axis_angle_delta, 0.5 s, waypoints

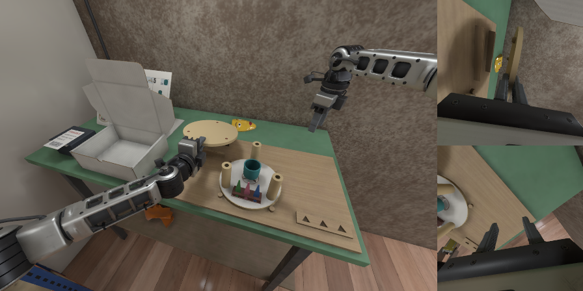R 528 -451 169, 0 0 -100, 51 -86 0, 52. L 571 -56 126, 86 -48 -17, 14 -8 99, 10. Base. Camera 124 -18 483, 75 -16 -64, -21 -98 0

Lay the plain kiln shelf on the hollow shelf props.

right position: 0.0 0.0 0.0; rotation: 0.61 -0.79 -0.05 0.2
left position: -8.8 -4.5 4.5; rotation: -0.49 -0.87 -0.01 6.1; gripper: 0.0
base: 0.0 0.0 0.1
